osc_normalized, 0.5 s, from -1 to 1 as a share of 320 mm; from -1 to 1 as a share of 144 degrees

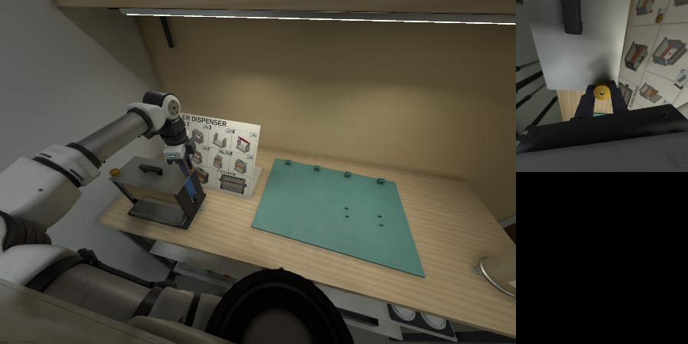R 595 352 186, 0 0 -100, 96 29 0, 26. Base. Head 14 46. Camera 248 19 605, 67 17 -72, 24 -97 0

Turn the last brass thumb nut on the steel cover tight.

[-0.001, 0.001, 0.000, -0.003, -0.002, -0.445, 0.99, 0.000, 0.000, 0.000, 0.000, 0.000]
